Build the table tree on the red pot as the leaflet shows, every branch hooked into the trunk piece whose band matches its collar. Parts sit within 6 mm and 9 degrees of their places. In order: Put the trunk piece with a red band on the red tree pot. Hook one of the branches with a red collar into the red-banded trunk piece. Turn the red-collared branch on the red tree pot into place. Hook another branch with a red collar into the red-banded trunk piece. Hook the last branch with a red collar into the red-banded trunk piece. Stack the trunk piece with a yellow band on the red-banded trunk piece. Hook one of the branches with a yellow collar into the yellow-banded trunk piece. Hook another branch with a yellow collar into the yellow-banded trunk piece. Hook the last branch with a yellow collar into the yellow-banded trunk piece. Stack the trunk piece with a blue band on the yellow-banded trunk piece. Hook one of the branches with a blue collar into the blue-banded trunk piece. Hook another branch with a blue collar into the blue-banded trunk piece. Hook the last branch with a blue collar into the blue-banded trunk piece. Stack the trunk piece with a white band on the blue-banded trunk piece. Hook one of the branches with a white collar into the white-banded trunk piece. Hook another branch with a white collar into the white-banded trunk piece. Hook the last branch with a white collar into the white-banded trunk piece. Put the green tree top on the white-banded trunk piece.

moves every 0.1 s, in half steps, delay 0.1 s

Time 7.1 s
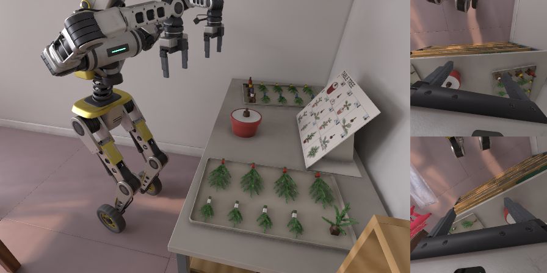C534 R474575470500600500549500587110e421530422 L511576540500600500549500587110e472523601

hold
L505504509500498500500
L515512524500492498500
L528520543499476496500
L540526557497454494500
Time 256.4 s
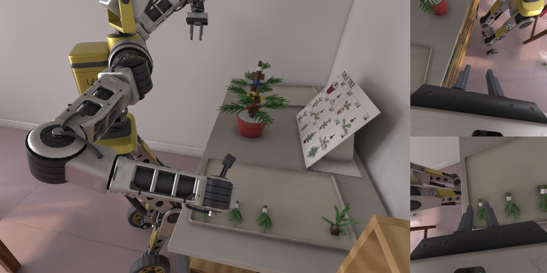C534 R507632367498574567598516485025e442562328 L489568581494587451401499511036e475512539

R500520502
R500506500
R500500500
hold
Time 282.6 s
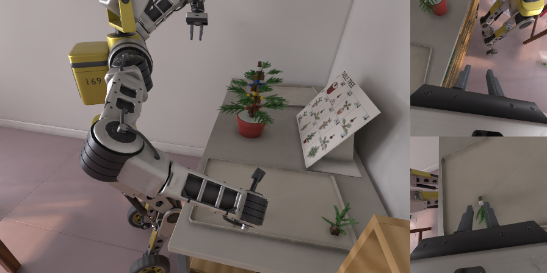C534 R526639366500575566597516482025e466559328 L489568581494587451401499511036e475512539

R505524524e527488505
R502516514e517494504
R501508506
hold
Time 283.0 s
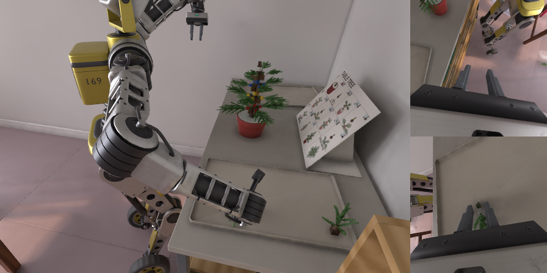C534 R527643370501575566597517480025e470557328 L489568581494587451401499511036e475512539

hold
R500498500500500500475
hold
R500500500
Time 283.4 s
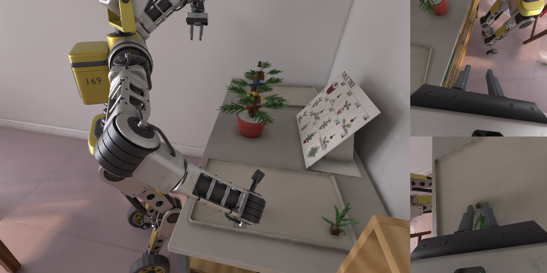C534 R527643370501575566597517480008e470557328 L489568581494587451401499511036e475512539

hold
hold
hold
R500478500
R500452502500498498500
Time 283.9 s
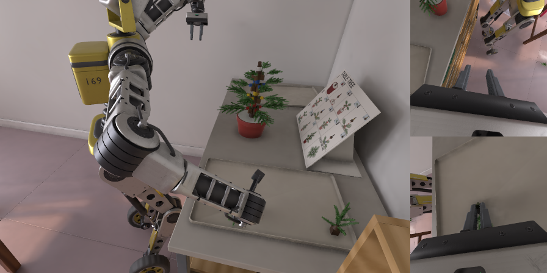C534 R527643370501575566597517480008e469557328 L489568581494587451401499511036e475512539

R501422504497488488500
R501400508493476479500
R502394514490462467500
R504400520489450457500
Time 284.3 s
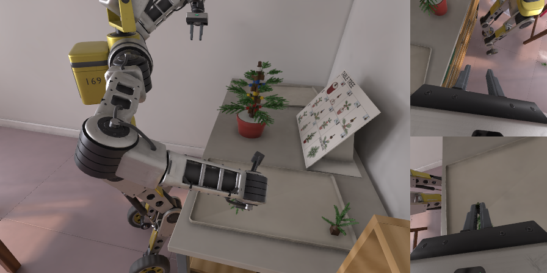C534 R527625372502577563600505492008e458557327 L489568581494587451401499511036e475512539

R505410526488444455500
R506420530486442455500
R507426535485442458500e510508501
R508430543485440458500
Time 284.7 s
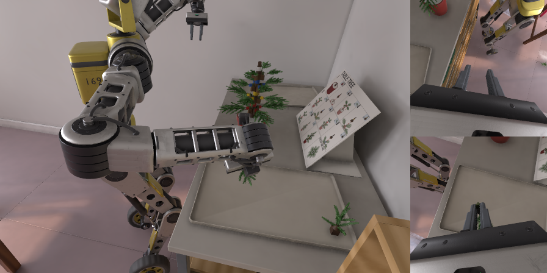C534 R528606377503583556590473534008e457557327 L489568581494587451401499511036e475512539

R508434549485438460500
R509440555485438462500
R512446561485438464500
R512450565484438466500
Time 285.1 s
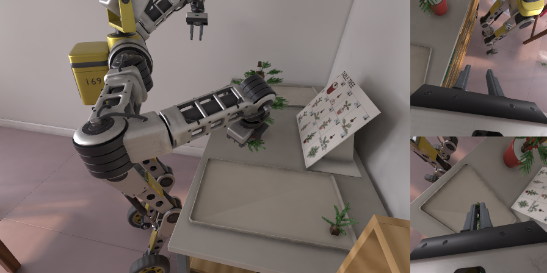C534 R530592388505588547554458573008e467556328 L489568581494587451401499511036e475512539

R513456569484436466500
R511462573484434468500
R511464573482434470500
R513466573482434470500
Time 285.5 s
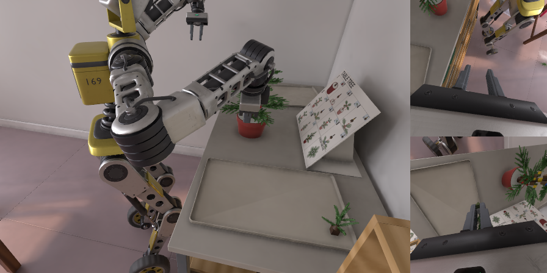C534 R533583403507592538502462592008e484551333 L489568581494587451401499511036e475512539

R513466573482434472500e579464549
R512466575483434476500e575460553
R513464573481434476500e575460563
R513466573481432478500e569460570
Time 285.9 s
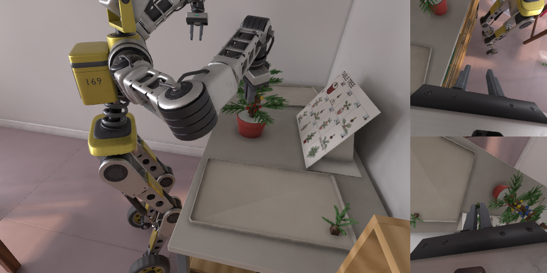C534 R536575419509596528451479584008e501543344 L489568581494587451401499511036e475512539

R511466573481430480500
R511466573479430480500
R514464575480430482500
R514466575480430484500
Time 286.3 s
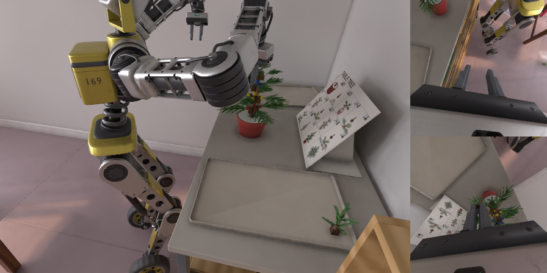C534 R539568435510598518413500549008e514535362 L489568581494587451401499511036e475512539

R513466573480430486500
R511464573478430489500e526462593
R511466573479430491500e518462596
R513466573479428493500e510464597
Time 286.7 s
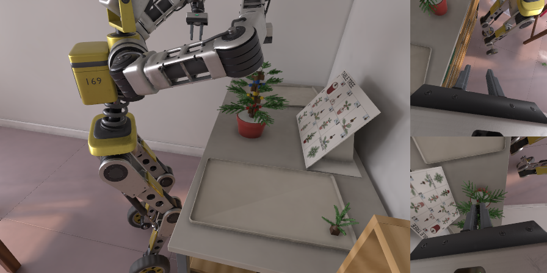C534 R542560451512599508401512497008e521527382 L489568581494587451401499511036e475512539

R514470575479428495500e498458597
R514474577477428495500e491460602
R515482583477430497500e481466607
R517494585480434499500e480480611
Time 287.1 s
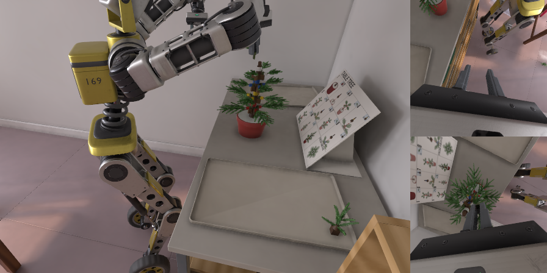C534 R545554467513599497417509445008e519519405 L489568581494587451401499511036e475512539

R516516577484446500500e484502597
R514540563488460500500
R511562541494476501500
R509574521496486501500
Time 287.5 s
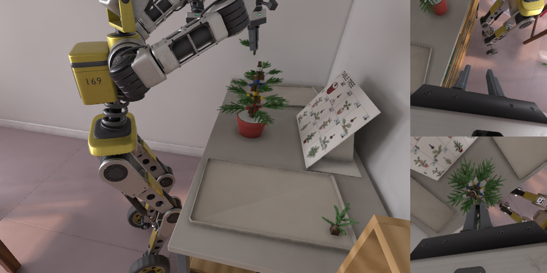C534 R548559483514598491442501419008e518522422 L489568581494587451401499511036e475512539

R505564507
R502544502500498500500
R502522498
hold
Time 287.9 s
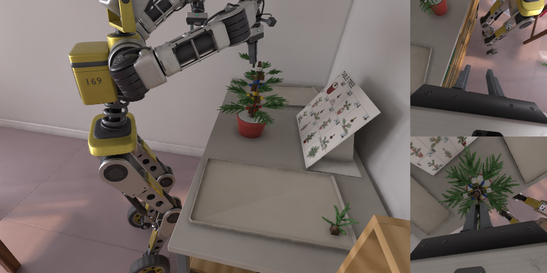C534 R549571484515598490445500416008e520527421 L489568581494587451401499511036e475512539

R500500500
hold
hold
R502504498497500494500
R503508496495500489500
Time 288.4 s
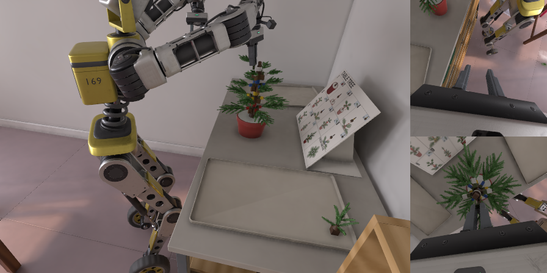C534 R550571484516598489445500416008e520527421 L489568581494587451401499511036e475512539

R503510496495500491500
R502510500
R500512500e500498500
R500512500
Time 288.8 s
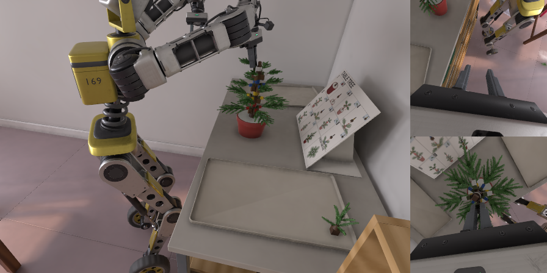C534 R550574484520597487445500416008e520527421 L489568581494587451401499511036e475512539

R500510500
R500510500
R500510500
R500512500
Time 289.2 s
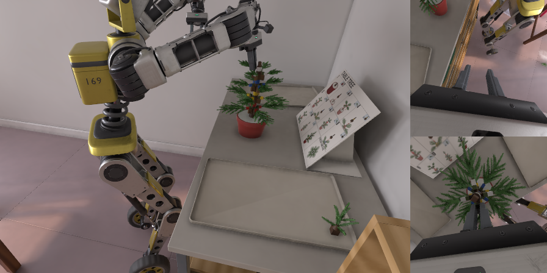C534 R550576484520597487445500416008e521528421 L489568581494587450401499511036e475512539

R500512500
R498512500
R498508500
hold
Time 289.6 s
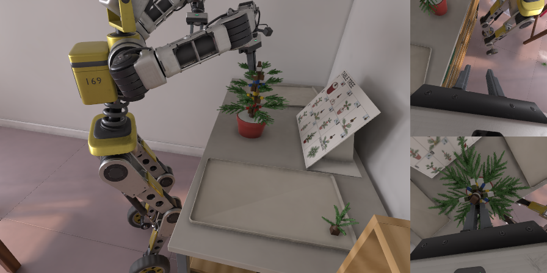C534 R550578484520597487445500416008e521529421 L489568581494587451401499511036e475512539

hold
R500500500500500500517
hold
hold
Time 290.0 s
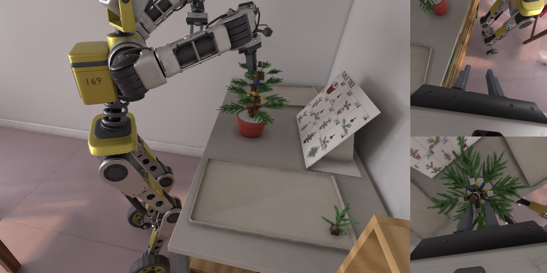C534 R550578484520597487445500416025e521529421 L489568581494587451401499511036e475512539

hold
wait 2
R498480502
R496458502
R495440495
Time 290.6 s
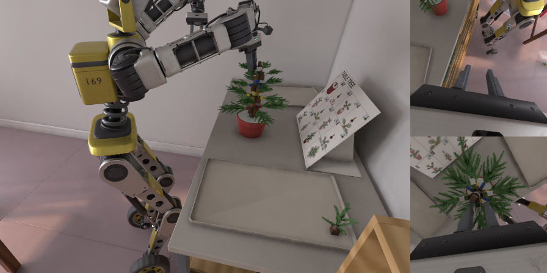C534 R549574484520597487445500416025e520527421 L489568581494587451401499511036e475512539

R496434480500498498500
R502448455499498496500e497468458
R510468432499496494513e504474433
R518492407497494490500e511488408
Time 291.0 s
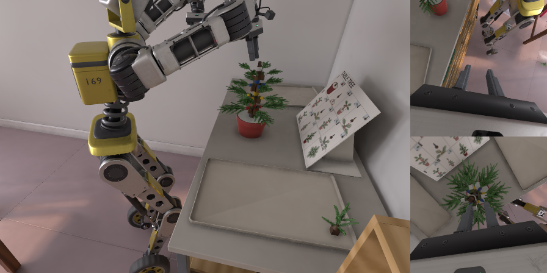C534 R550563475523596487447502415025e519521413 L489568581494587450401499511036e475513539

R523510392497492488500e510500390
R526526386496492486500
R528534386494492485500
R528538390494490485500
